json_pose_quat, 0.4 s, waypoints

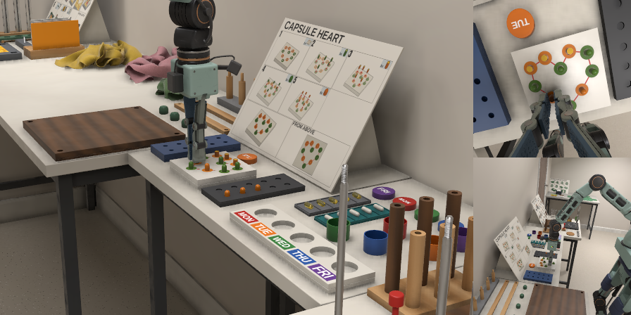R 538 -30 46, 1 -1 -100, -8 -100 1, 9. Base. Camera -197 -1340 535, 51 80 -32, 84 -54 0
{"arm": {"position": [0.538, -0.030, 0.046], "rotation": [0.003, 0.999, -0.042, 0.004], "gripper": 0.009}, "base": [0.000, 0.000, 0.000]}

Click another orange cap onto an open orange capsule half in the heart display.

{"arm": {"position": [0.538, -0.030, 0.047], "rotation": [0.004, 0.999, -0.042, 0.003], "gripper": 0.024}}
